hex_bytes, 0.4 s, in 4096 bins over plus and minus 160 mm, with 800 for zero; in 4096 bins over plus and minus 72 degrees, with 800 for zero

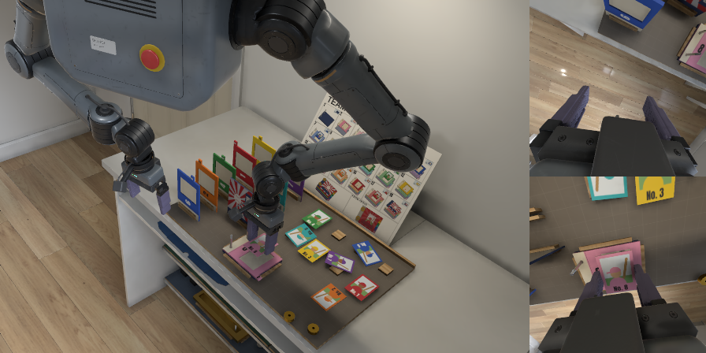R 73 982 1015, 0 100 0, 68 0 -73, 55. L -218 888 1048, 9 99 14, 83 0 -56, 94. Base. Camera 1053, 5 60 80, 100 -8 0

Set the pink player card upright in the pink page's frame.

7FF7FA818800800800864800800800800800800000800800800
